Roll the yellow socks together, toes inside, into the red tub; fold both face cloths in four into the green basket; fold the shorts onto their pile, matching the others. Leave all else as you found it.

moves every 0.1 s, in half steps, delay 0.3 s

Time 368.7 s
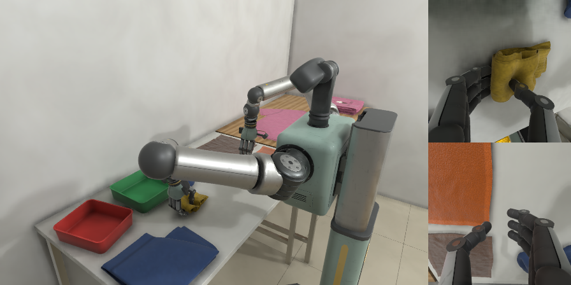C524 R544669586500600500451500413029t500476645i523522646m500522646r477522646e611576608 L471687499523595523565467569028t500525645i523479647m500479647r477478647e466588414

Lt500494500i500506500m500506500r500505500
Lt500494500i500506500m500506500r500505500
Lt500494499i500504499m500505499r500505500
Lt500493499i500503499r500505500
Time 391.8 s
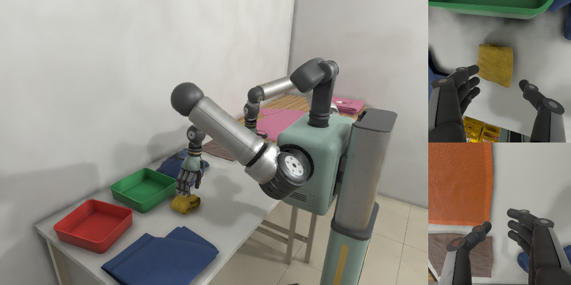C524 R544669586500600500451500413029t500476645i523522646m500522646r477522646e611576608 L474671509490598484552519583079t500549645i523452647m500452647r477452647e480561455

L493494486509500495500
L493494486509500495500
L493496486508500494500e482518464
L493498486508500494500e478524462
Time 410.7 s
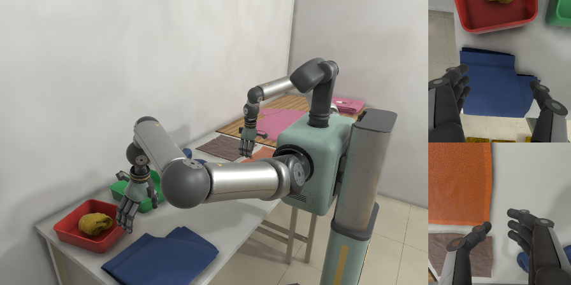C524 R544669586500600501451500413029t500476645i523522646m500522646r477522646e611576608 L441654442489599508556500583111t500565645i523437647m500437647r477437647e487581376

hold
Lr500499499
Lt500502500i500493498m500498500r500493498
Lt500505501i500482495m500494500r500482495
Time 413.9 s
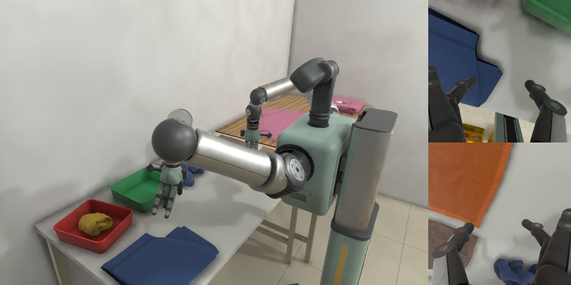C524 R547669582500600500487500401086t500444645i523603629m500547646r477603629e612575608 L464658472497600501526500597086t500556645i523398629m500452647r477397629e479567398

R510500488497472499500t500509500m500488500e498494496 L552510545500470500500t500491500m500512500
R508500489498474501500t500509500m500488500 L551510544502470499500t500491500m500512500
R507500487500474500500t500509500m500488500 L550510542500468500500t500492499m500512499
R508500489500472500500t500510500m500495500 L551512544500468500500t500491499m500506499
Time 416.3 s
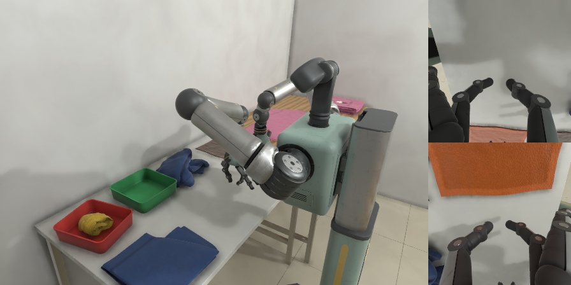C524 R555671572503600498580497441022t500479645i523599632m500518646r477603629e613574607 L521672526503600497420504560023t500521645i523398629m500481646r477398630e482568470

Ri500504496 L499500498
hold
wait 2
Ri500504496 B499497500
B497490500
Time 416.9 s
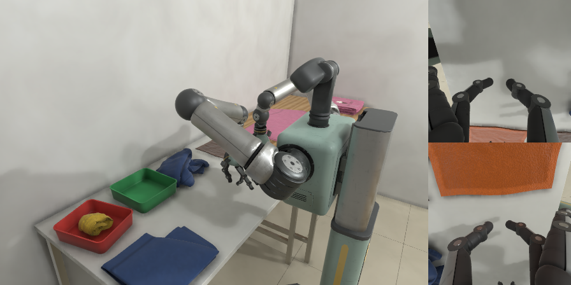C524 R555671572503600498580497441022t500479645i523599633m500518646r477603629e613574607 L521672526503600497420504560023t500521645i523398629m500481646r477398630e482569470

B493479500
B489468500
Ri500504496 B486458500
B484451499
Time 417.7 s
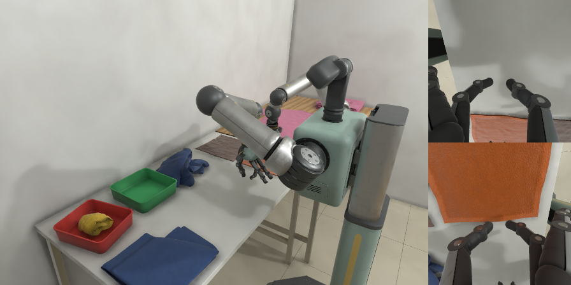C524 R577671588503600498580497440022t500479645i523598633m500518646r477603629e635574623 L543672542503600497420504560023t500521645i523398629m500481646r477398630e504569487

Ri500506494 L500498496 B480441500
B482446499
B484451499
Ri500504496 B487460500
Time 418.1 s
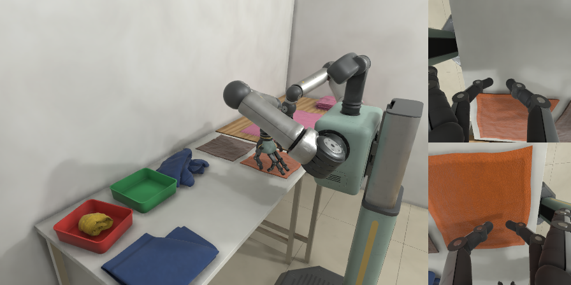C524 R599671605502600498580497440022t500479645i523598633m500518646r477603629e657574640 L565672559503600497420504560023t500521645i523398629m500481646r477398630e526569503

B490468500
B493479500
B497490500
hold
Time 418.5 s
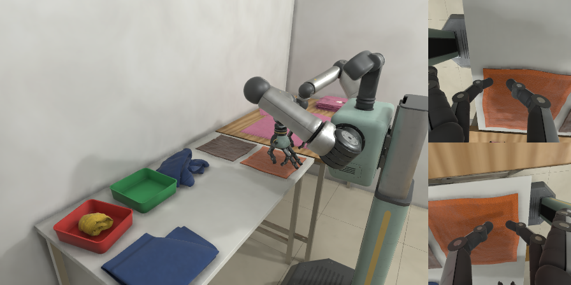C524 R615671617502600498580497440022t500479645i523599633m500518646r477603629e672574652 L581672571503600497420504560023t500521645i523398629m500481646r477398630e541569515

Ri500504496
hold
hold
hold
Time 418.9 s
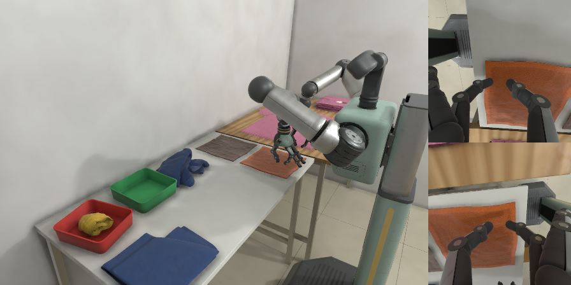C524 R616671618503600498580497440022t500479645i523598633m500518646r477603629e674574653 L582672572503600497420504560023t500521645i523398629m500481646r477398630e543569516

Ri500504496
hold
hold
R504508494 L504508496
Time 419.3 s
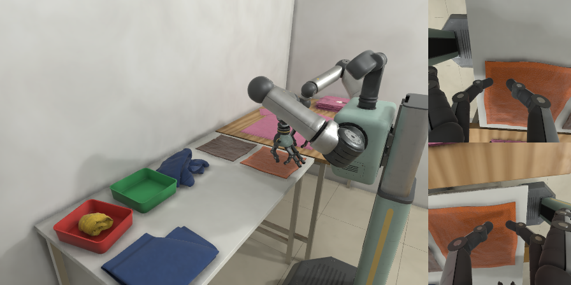C524 R617671619502600498580497440022t500479645i523598633m500518646r477603629e675574654 L583672573503600497420504560023t500521645i523398629m500481646r477398630e544569517

R509518491i500504496 L511518495
R514528488500498500500 L514528493501498502500
R516536487 L516534492
R516540487 L515538490502498499500
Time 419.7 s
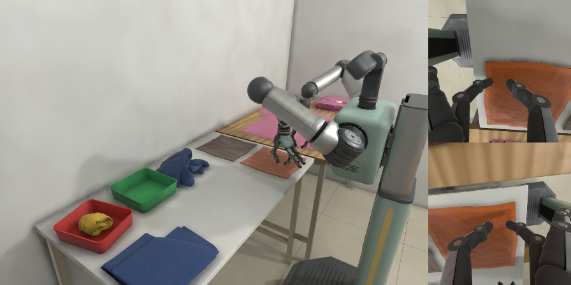C524 R617673618503600498580497440022t500479645i523598633m500518646r477603629e675575654 L583674572503600497420504560023t500521645i523398629m500481646r477398630e543570518

R512538489i500504496 L512540492502498499500
R508536489 L508538494
R507534492 L508532494
R506528495 L506526495
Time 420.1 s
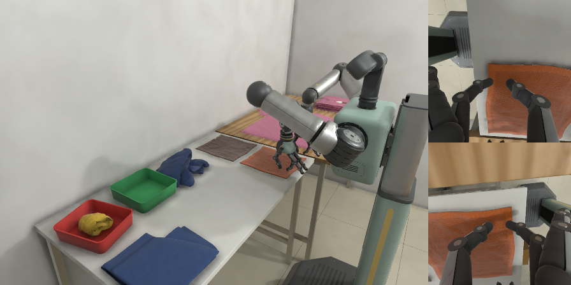C524 R620681616503600498581497441022t500479645i523598633m500518646r477603629e673578655 L586681571503600498419504559023t500521645i523398629m500481646r477398630e543574520

R503518496 L503518496
R501508497i500504496 L501508497
Rt500500501
Rm500501501
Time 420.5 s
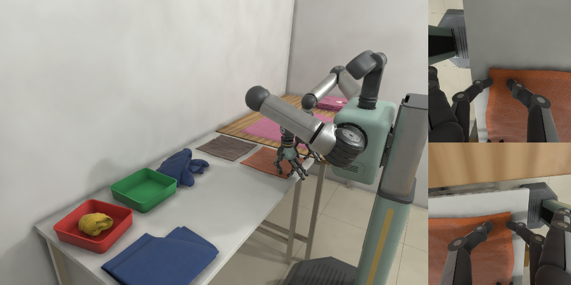C524 R621688615503600498581497441022t500479644i523597634m500518646r477603629e671583657 L588688570503600498419503559022t500521645i523398629m500481646r477398630e542579523

hold
Rt500500501i500506495m500500501 Lt500499500m500501500
Rt500504500m500496500 Lt500496500m500504500
Rm500495500
Rt500505500m500495500 Lt500496500m500504500
Rm500496500 Lt500496500m500504500
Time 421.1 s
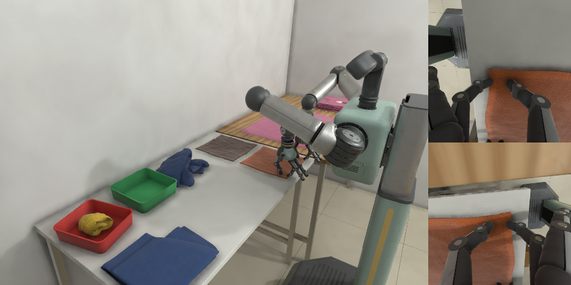C524 R621688615502600498581497441021t500480645i523598634m500519646r477603629e671583657 L588688570502600499419503559022t500520645i523398629m500481646r477398630e542579524

Rt500504500m500496500 Lt500496500m500504500
Rt500504500m500496500 Lm500504501
Rm500496501 Lt500497501m500504501
Rt500503501m500496501 Lt500497501m500504501
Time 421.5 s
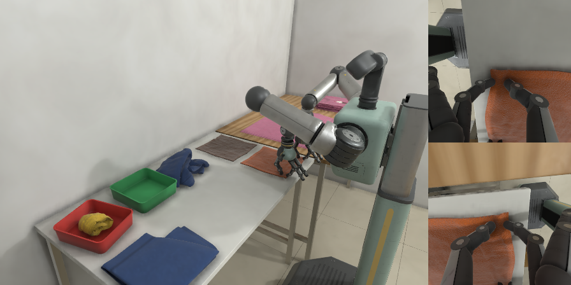C524 R621688615502600498581497441012t500484644i523603629m500514646r477603629e671583657 L588688570502600499419503559014t500516644i523398629m500485646r477398630e542579524

Rt500503501m500496501 Lt500497501m500505500
Rt500503500m500496500 Lt500496500m500506500
Rt500504500m500495500 Lt500495500m500506500
Rt500504498m500493497r500499501 Lt500499500m500504500
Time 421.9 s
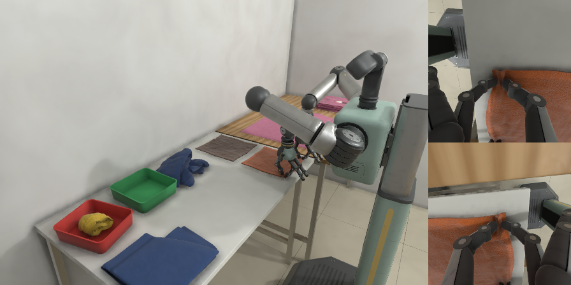C524 R621688615502600498581497441003t500488644i523603629m500509646r477603629e671583657 L588688570503600499419503559005t500512645i523398629m500490647r477398630e542579524

Rt500513494i500497502m500480489r500496504 Lt500490496i500502502m500515493r500501501
Rt500522488i500494505m500468479r500494505 Lt500480490i500504504m500529483r500504503
Rt500525486i500494505m500464475r500494505 Lt500473485i500506505m500538474r500507506
Ri500494505m500464476r500494505 Li500506505r500507506
Rt500524487i500494505r500494505 Li500506505r500506505
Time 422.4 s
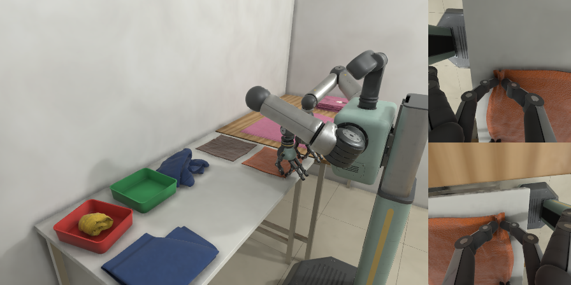C524 R621688615502600498581497441001t500489645i523601631m500507646r477601631e671583657 L588688570503600499419503559002t500512645i523398630m500492647r477398630e542579524

Ri500493505r500494505 Li500506505r500507505
Ri500493505r500494504 Li500507505
Rr500496503 Lr500504503
Ri500495503r500497502 Lr500504503
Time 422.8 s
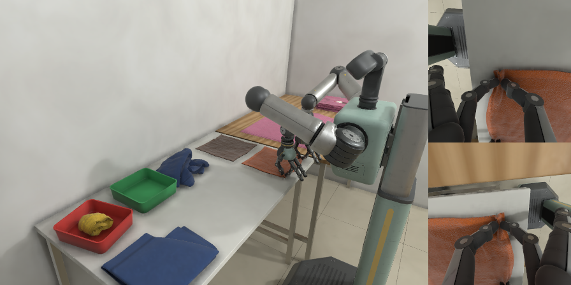C524 R621688615502600498581497441000t500489644i523595635m500507646r477595635e671583657 L588688570503600499419503559001t500511645i523404635m500492647r477405636e542579524

Rr500497502 Li500504502
R501502497r500499501 L501502497i500505503r500501501
R500494500i500497502r500499500 L499496498i500505503
R498484501i500497502 L496486500i500505503
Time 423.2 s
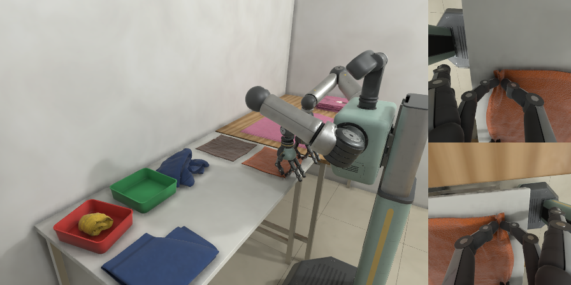C524 R621688615502600498581497441000t500489644i523588640m500507646r477590640e671583657 L588688570503600499419503559001t500511645i523411640m500492647r477410639e542579524

R491474505 L491474505
R488466506i500499500r500503498 L486466507i500502501e503476487
R485464510i500501499 L484464508e505474488
R481466512i500501499 L483468511
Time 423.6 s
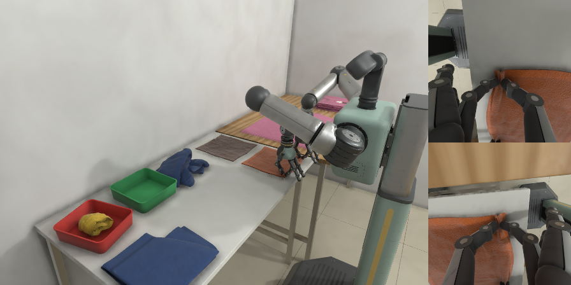C524 R621686615502600498581497441000t500489644i523584643m500507646r477585643e672582656 L587686571503600498419503559001t500511645i523417643m500492647r477412641e542578522

R478468514i500498501 L479470515
R478470514 L479472515i500501500
R480472514502498499500 L479472513
R483476511i500498501 L483476511
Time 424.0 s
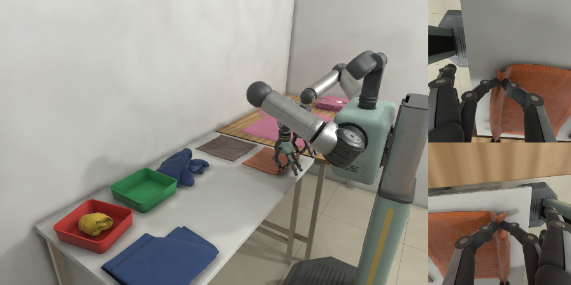C524 R617679618502600498581497441000t500489644i523584643m500507646r477585642e672578655 L583679574503600498419503559001t500511645i523418644m500492647r477413641e543573520

R486482507500500500500 L486482507i500502501
R489488505 L489488505i500503501
Ri500499500 L496492502
R499496498
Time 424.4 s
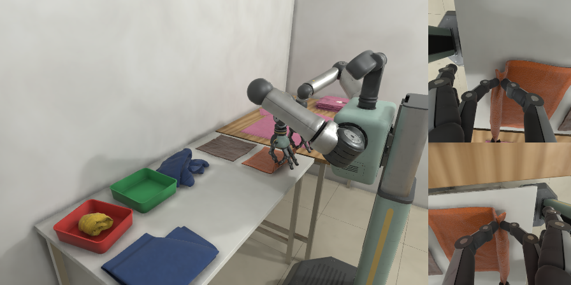C524 R613674621503600498581497442000t500489644i523581644m500507646r477585642e672576654 L579674577503600498419503559001t500511645i523419644m500492647r477413641e543571519

R501498497i500499500
Ri500498501
L499500498
hold
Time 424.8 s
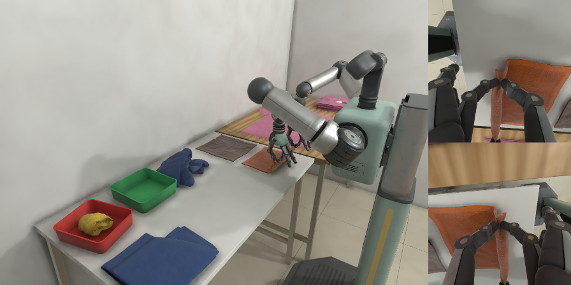C524 R611672622503600498581496441000t500489644i523580644m500507646r477585642e671575654 L578672578503600498419503559001t500511645i523423645m500492647r477413641e544570518

hold
hold
R493492504499500498500 L493492504499500498500
R483484511 L483484511
R471476519498500496500 L473478518498500496500
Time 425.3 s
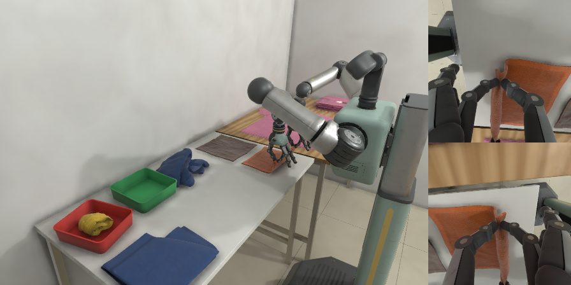C524 R611672622503600498581497441000t500489644i523578645m500507646r477586642e671576654 L578672578503600498419503559001t500511645i523423645m500492647r477413641e544570518

R465470524497502495500 L467472523496500496500
R463472525497502495500 L463472525496500496500
R462476526497500495500 L462476526497502495500
R462490526496500496500e458490488 L460490527497502495500
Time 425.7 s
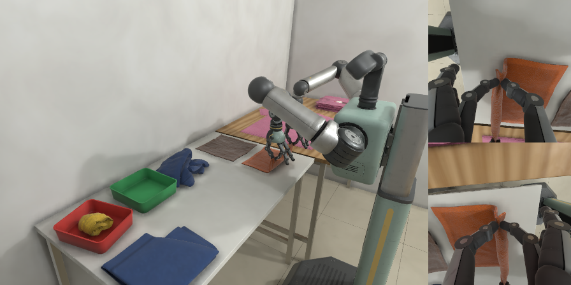C524 R608670625505600497581494441000t500489644i523578645m500507646r477586642e669574653 L574670581505600497419505559001t500511645i523423645m500492647r477413641e544569518

R458502528496500496500 L459502530496500496500
R461514529497500495500 L461516529496500496500
R464524527497500495500 L463524525497500495500
R465528524497500495500 L465528524497500495500
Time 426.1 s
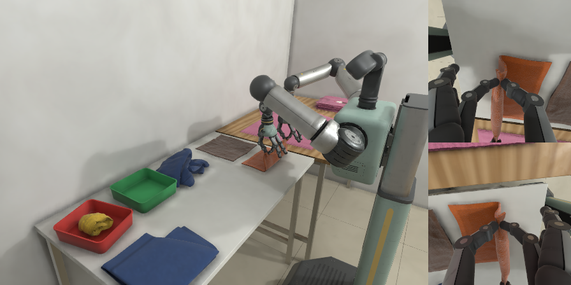C524 R599665631509599494580489441000t500489644i523578645m500507646r477586642e662571651 L566665587509599494420510559001t500511645i523423645m500492647r477413641e546568520

R464528523498500496500 L465528524498500496500e516524537
R469530523499500498500 L468532521499500498500e515524535
R471532522 L471532519t500475486
R473532518 L475532517
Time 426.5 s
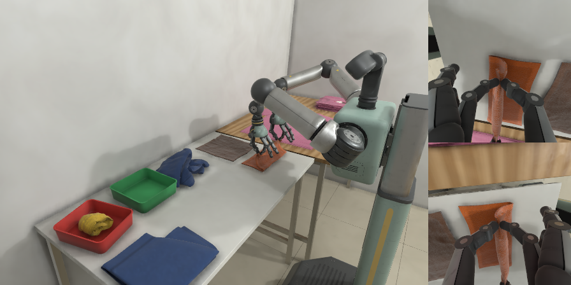C524 R590671639514599490579483441000t500489644i523578645m500507646r477586642e649574649 L556671594513599490421517559001t500511645i523423645m500492647r477413641e549574529

R478530514 L477530516
R483522511 L481524512
R488516508 L488516506
R495506503 L495508503
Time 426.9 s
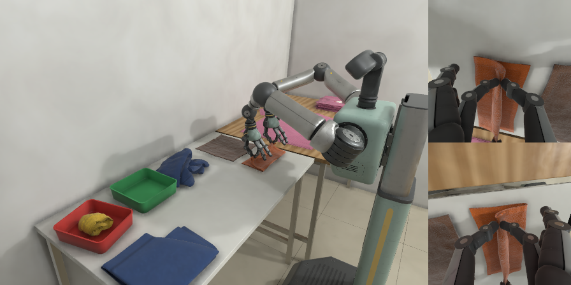C524 R583679643514598490579482442000t500489644i523578645m500507646r477586642e642579648 L550678599514599490421517559001t500511645i523423645m500492647r477413641e551580535

R499500498
hold
hold
hold
